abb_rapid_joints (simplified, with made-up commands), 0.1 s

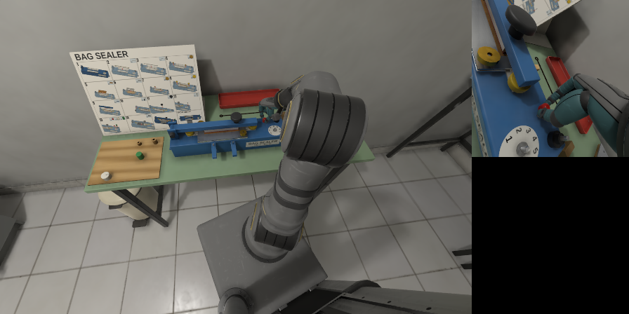R joints 40 5 -1 118 46 42 -84, 415 -185 862, 0 0 -100, 98 21 0, 2, tips 15 28 104, 13 48 105, 5 38 53. Torso joints 415. Base. Head -25 57. Camera 2 129 1374, 49 -23 -84, -42 -91 0
MoveAbsJ [39.7,5.3,-1.1,118.3,46.0,41.8,-84.1], v10, fine, tool0;
g_MoveTo 2.3;
Set_thumb [15.0,28.0,103.9];
Set_index [13.4,48.0,105.3];
Set_middle [5.2,37.9,52.8];
Set_torso [415.2];
Set_base [0.0,0.0,0.0];
Set_head [-25.0,57.1];

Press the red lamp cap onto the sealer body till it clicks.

MoveAbsJ [39.8,6.1,-1.0,118.8,46.9,41.0,-85.3], v40, fine, tool0;
g_MoveTo 0.0;
Set_thumb [19.6,65.4,81.1];
Set_index [22.4,11.9,80.3];
Set_middle [5.2,37.9,52.6];
Set_base [0.1,0.0,0.0];
